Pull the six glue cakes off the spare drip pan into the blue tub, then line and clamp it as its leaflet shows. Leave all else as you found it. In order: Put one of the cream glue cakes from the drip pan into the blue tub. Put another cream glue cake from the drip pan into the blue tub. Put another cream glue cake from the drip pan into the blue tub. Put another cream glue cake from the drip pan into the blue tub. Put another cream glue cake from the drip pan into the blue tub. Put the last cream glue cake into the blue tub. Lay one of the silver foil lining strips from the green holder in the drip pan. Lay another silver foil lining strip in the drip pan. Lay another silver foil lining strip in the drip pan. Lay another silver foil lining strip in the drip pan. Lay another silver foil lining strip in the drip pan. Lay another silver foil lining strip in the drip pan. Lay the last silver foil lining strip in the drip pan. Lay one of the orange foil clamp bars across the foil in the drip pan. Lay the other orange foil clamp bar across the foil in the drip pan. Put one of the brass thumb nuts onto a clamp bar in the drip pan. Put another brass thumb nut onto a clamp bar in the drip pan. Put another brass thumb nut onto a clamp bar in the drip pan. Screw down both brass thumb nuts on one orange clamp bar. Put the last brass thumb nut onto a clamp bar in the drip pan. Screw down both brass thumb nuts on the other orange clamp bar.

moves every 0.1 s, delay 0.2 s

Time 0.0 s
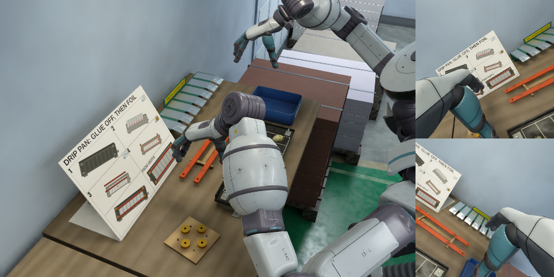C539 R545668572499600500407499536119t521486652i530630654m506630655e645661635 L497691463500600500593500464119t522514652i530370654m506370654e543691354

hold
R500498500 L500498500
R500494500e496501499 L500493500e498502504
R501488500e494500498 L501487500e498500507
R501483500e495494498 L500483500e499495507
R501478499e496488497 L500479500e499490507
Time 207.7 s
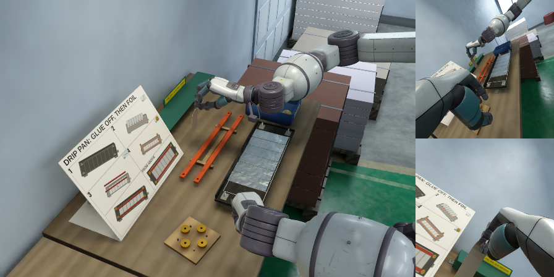C539 R497689534435570528436429529000t522549653i530566654m506567654e630667592 L524698405497598517520517403034t521469653i530415655m506415654e621623316

R542502472e503509499
R531500465e494508489
R522502457e486508478
R512501450e479508468
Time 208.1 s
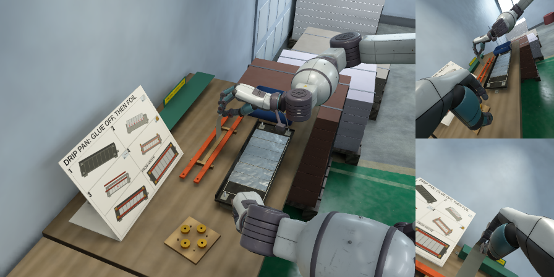C539 R516688522435570528436429529000t522549653i530566654m506567654e634670595 L524698405497598517520517403034t521469653i530415655m506415654e622623316

R506500446e475507461
R503501445e475507458
R502500446e476505457
R503500447e479505457
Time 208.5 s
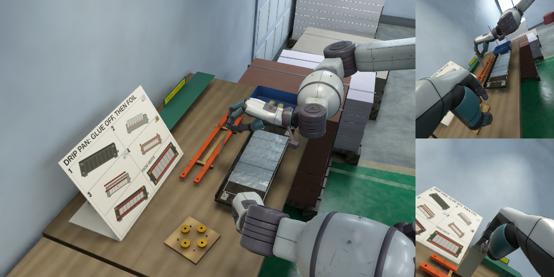C539 R521689500435570528436429529000t522549653i530566654m506567654e626674583 L524698405497599517520517403034t521469653i530415655m506415654e621623316

R504501451e482505459
R504502459e487504466
R503505469e492504473
R502506480e496504483
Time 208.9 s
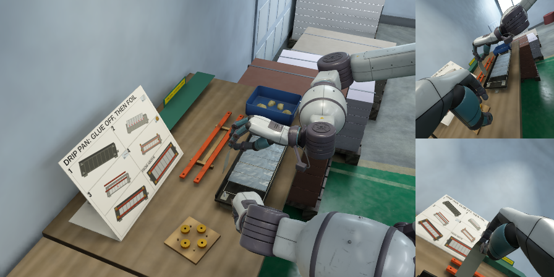C539 R522689478435571529436429529000t522549653i530566654m506567654e617676564 L524698405497599517520517403034t521469653i530415655m506415654e621623316

R503508490
R503510496
R502509498
hold
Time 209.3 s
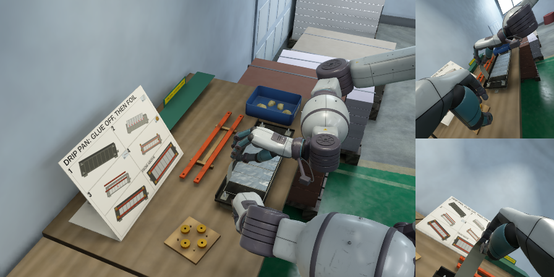C539 R523692471435571529436429529000t522549653i530566654m506567654e614678556 L524698405497598517520517403034t521469653i530415655m506415654e621623316

R501502500
hold
hold
hold
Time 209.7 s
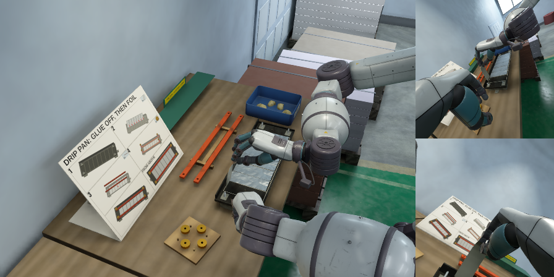C539 R523694470435570529436429529000t522549653i530566654m506567654e615679555 L524698405497598517520517403034t521469653i530415655m506415654e622623316

R500508500
R501516500500500499500
R507518497499500497500e503507499
R513516495498500495500
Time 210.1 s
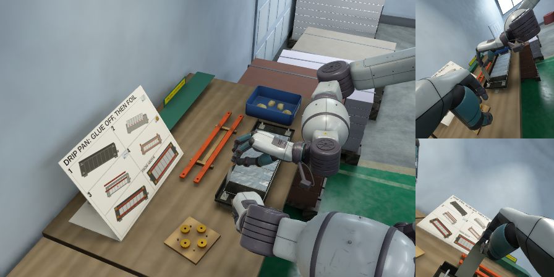C539 R524697470436571529435429529000t522549653i530566654m506567654e615680555 L524698405497598517520517403034t521469653i530415655m506415654e622623316

R516516493496500491500
R517516493495500488500
R515515493494500487500e504510496
R513516494494500486500
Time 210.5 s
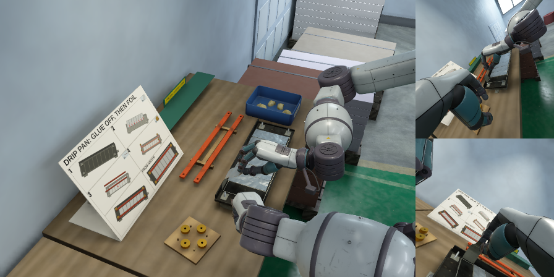C539 R529704468443578525429438532000t522549653i530566654m506567654e617685555 L524698405497598517520517403034t521469653i530415655m506415654e621623316

R511515495494500485500
R509515496493500484500
R507515497493500483500e504509495
R505513498493500484500e502506496
